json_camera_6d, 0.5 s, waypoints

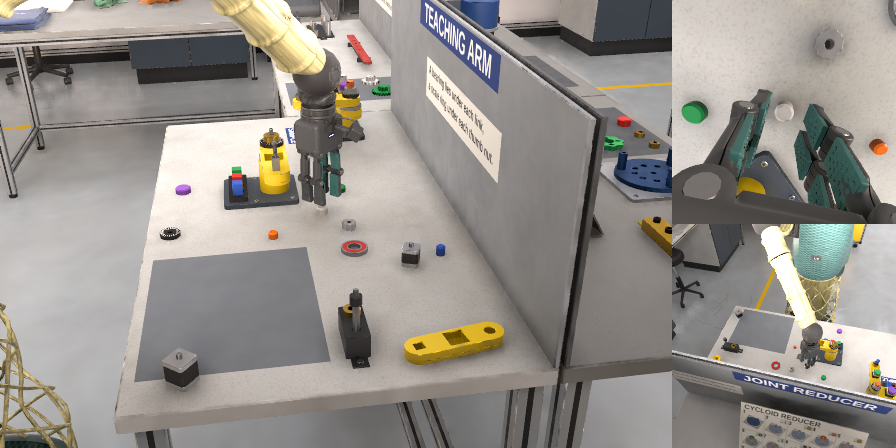R -28 -66 1419, 3 88 47, -60 39 -70, 36. Base. Camera 652, -2 -88 -47
{"arm": {"position": [-0.028, -0.066, 1.419], "rotation": [0.799, 0.265, -0.540, -0.601, 0.393, -0.696], "gripper": 0.036}, "base": [0.000, 0.000, 0.000]}

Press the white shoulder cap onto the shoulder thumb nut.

{"arm": {"position": [-0.028, -0.048, 1.428], "rotation": [0.799, 0.265, -0.540, -0.601, 0.393, -0.696], "gripper": 0.036}, "base": [0.001, 0.000, 0.000]}
